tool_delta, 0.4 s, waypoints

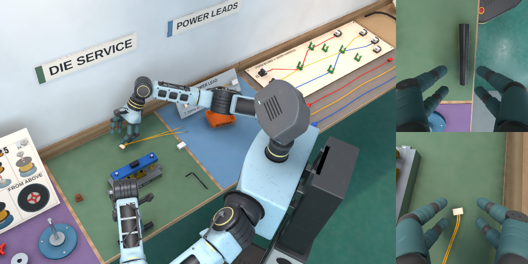R -187 1219 982, -37 86 -36, -71 0 71, 43, tips 19 -29 131, 19 30 131, -19 30 131, -19 -30 131. L -114 1210 596, 0 100 -1, 59 -1 -81, 43, tips 19 29 131, 19 -30 131, -19 -30 131, -19 29 131. Base. Camera 1284, 7 76 64, 100 -9 0

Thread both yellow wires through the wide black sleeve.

R496490540510500483479t500508499i500492499m500492499r500510498 L503503557498500500482t500490499i500514498m500514498r500487498 B500500500
